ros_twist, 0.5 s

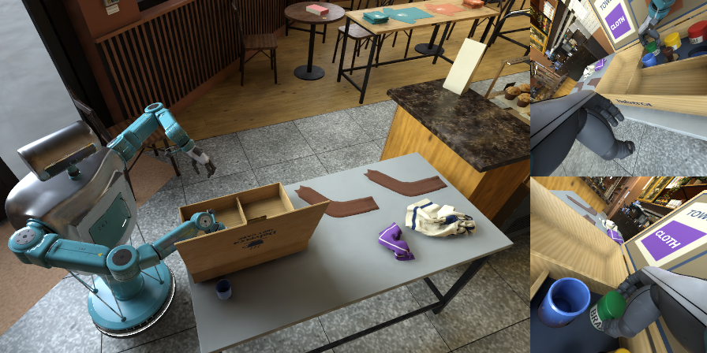R 691 66 75, 17 2 -98, 98 14 17, 46, tips 15 16 124, 21 78 125, 4 76 125. L 409 347 158, 0 0 -100, -100 3 0, 40, tips 15 -19 124, 21 -74 125, 4 -74 125. Base. Camera 985 -565 1162, -21 68 -70, 96 28 -2

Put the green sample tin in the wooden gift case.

right_twist: {linear: {x: -0.001, y: -0.002, z: -0.001}, angular: {x: 0.00, y: 0.00, z: 0.00}}
right_gripper: {position: 0.044}
right_thumb: {thumb_x: -0.003, thumb_y: -0.042, thumb_z: 0.008}
right_index: {index_x: 0.001, index_y: 0.032, index_z: 0.006}
right_middle: {middle_x: -0.001, middle_y: 0.015, middle_z: 0.004}
left_twist: {linear: {x: 0.000, y: 0.000, z: 0.000}, angular: {x: 0.00, y: 0.00, z: 0.00}}
left_gripper: {position: 0.040}
left_thumb: {thumb_x: 0.000, thumb_y: 0.000, thumb_z: 0.000}
left_index: {index_x: 0.000, index_y: 0.000, index_z: 0.000}
left_middle: {middle_x: 0.000, middle_y: 0.000, middle_z: 0.000}
cmd_vel: {linear: {x: 0.000, y: 0.000}, angular: {z: 0.000}}
